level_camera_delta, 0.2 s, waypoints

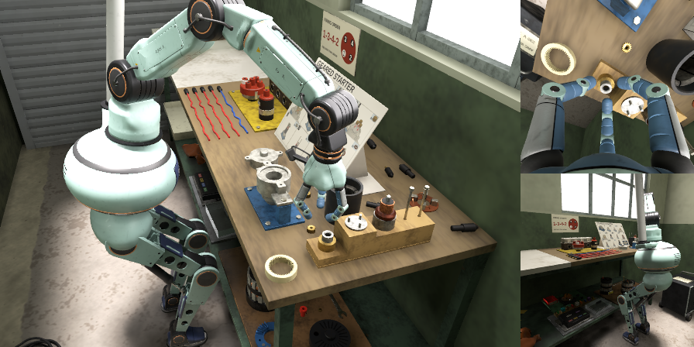R 137 610 776, -1 100 6, 94 -1 35, 36, tips 0 -27 146, 22 13 146, -22 13 146. Base. Camera 1509, 0 55 84, 100 0 0

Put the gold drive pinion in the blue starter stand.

R519505487494497498504t500499500i502501501m498501501 B500500500
